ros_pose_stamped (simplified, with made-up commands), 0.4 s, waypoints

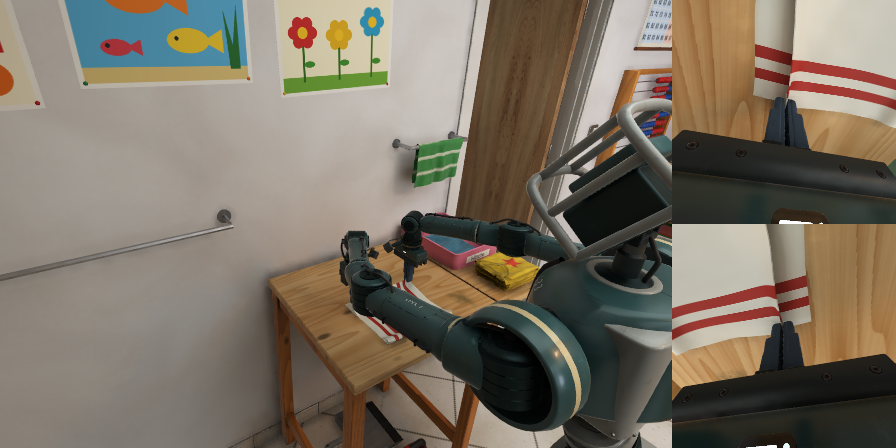R 629 -118 46, -2 -1 -100, 100 2 -2, 2. L 619 108 42, 0 -1 -100, -100 -1 0, 2. Base. Camera -165 665 762, 77 -47 -43, -52 -85 1
right_pose: {position: {x: 0.6289, y: -0.1184, z: 0.0459}, orientation: {x: -0.701, y: -0.713, z: 0.010, w: 0.000}}
right_gripper: {position: 0.0018}
left_pose: {position: {x: 0.6194, y: 0.1076, z: 0.0423}, orientation: {x: 0.712, y: -0.702, z: 0.002, w: 0.004}}
left_gripper: {position: 0.0019}
base: {forward: 0.0000, left: 0.0000, turn_left: 0.000}

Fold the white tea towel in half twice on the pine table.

right_pose: {position: {x: 0.6293, y: -0.1180, z: 0.0470}, orientation: {x: -0.701, y: -0.713, z: 0.009, w: -0.001}}
right_gripper: {position: 0.0000}
left_pose: {position: {x: 0.6191, y: 0.1073, z: 0.0436}, orientation: {x: 0.712, y: -0.703, z: 0.003, w: 0.003}}
left_gripper: {position: 0.0005}
base: {forward: -0.0001, left: 0.0000, turn_left: 0.000}
